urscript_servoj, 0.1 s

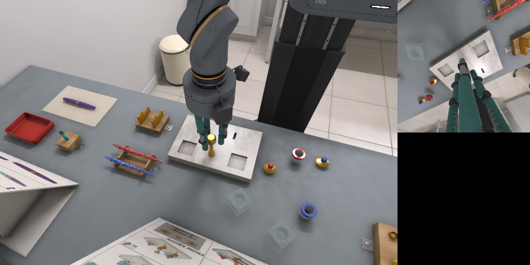R joints 46 -33 50 109 -7 25 -32, 520 -191 99, 0 0 -100, 23 -97 0, 35. Torso joints 883. Camera 828 -68 571, -54 -27 -80, -37 93 -6
servoj([0.7983, -0.5807, 0.8690, 1.8997, -0.1153, 0.4346, -0.5503])
rq_move(186)
set_torso([0.883])

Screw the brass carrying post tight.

servoj([0.8300, -0.6238, 0.8731, 1.8873, -0.1207, 0.4428, -0.9869])
